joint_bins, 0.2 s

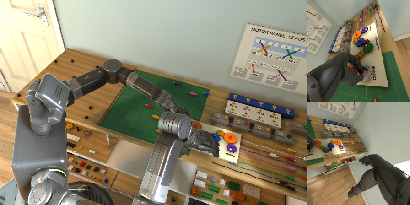R joints 122 41 -72 88 -101 97 -136, 565 -217 324, 0 0 -100, 100 0 0, 96, tips 15 -12 123, 21 106 124, 4 106 125, -13 107 122, -28 104 102. L joints 103 27 -95 81 65 -61 51, 655 89 53, 0 0 -100, -98 19 0, 16, tips 15 -31 124, 24 -62 125, 6 -63 125, -10 -43 56, -22 -42 51. Torso joints 179. Base. Camera 267 -631 1058, 21 66 -72, 96 -27 4

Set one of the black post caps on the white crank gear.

128 128 128 128 128 128 128 255 128 128 128 128 128 128 128 128 128 128 128 128 128 128 128 129 128 130 128 124 131 129 50 128 128 128 128 128 128 128 127 128 128 129 130 128 128 128 128 128 128 128
